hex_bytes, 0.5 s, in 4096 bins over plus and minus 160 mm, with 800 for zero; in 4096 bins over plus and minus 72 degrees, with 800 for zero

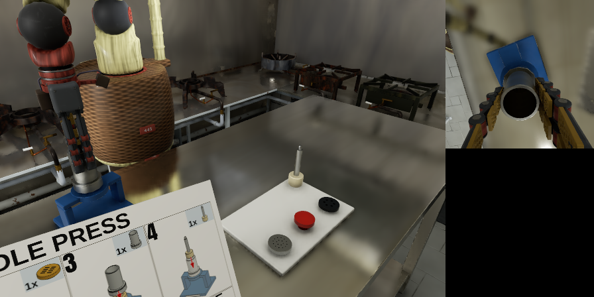R -326 339 580, 0 100 0, 56 0 -83, 49. Base. Camera 518, 0 48 88, 100 1 0

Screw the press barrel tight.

7FF8088038027FBC1F86F800800800
